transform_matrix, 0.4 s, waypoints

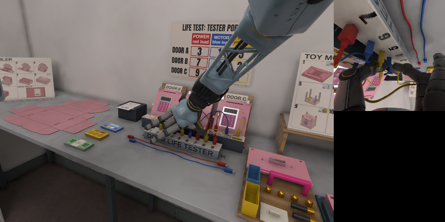R 616 497 61, -17 59 -79, -96 -28 -1, 14, tips 0 -20 157, 30 116 164, 0 18 160, -30 117 164. Base. Camera 375 -188 402, 27 90 -34, 96 -27 5
matrix: 0.225 -0.960 -0.168 0.616 -0.754 -0.281 0.593 0.497 -0.617 -0.007 -0.787 0.061; gripper: 0.014; thumb: 0.000 -0.020 0.157; index: 0.030 0.116 0.164; middle: 0.000 0.018 0.160; ring: -0.030 0.117 0.164
base: 0.000 0.000 0.000

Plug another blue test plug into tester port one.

matrix: 0.226 -0.960 -0.167 0.616 -0.755 -0.280 0.593 0.497 -0.616 -0.008 -0.788 0.060; gripper: 0.023; thumb: 0.000 -0.025 0.158; index: 0.030 0.125 0.157; middle: 0.000 0.022 0.160; ring: -0.030 0.123 0.158
